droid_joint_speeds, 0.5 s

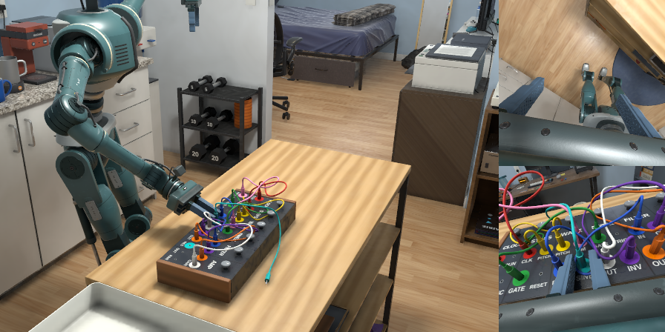R joints 25 75 -74 97 -35 -49 129, 467 -508 878, 85 -36 -37, -39 -92 0, 22. L joints -21 126 52 116 -49 96 -129, 331 252 1266, 0 0 -100, 0 -100 0, 110. Torso joints 480. Base. Camera 611 -1835 1621, -3 91 -41, 100 4 1

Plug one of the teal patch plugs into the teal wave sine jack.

[-0.05, 0.23, 0.01, 0.36, 0.08, -0.14, -0.05, 0.80, 0.00, 0.00, 0.00, 0.00, 0.00, 0.00, 0.00, 0.00, 0.000, 0.000, 0.000, 0.000]
